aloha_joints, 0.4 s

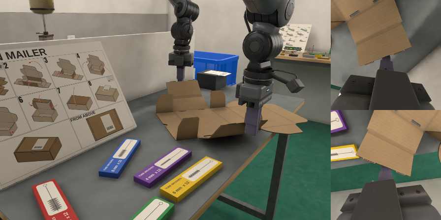R joints 74 30 -111 71 -58 -4 -7, 521 -242 827, 0 0 -100, 66 75 0, 0. L joints 77 42 -120 100 -53 -16 35, 398 244 829, 0 0 -100, -93 36 0, 0. Torso joints 518. Base. Camera 263 -841 1099, 6 94 -34, 100 -6 1
[1.344, 0.729, -2.091, 1.743, -0.930, -0.273, 0.606, 0.00, 1.290, 0.527, -1.936, 1.233, -1.017, -0.068, -0.120, 0.00, 0.518, 0.000, 0.000, 0.000]

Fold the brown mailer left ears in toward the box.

[1.424, 0.774, -2.047, 1.830, -1.033, -0.239, 0.677, 0.00, 1.365, 0.590, -1.907, 1.357, -1.096, -0.075, -0.065, 0.00, 0.519, 0.000, 0.000, 0.000]
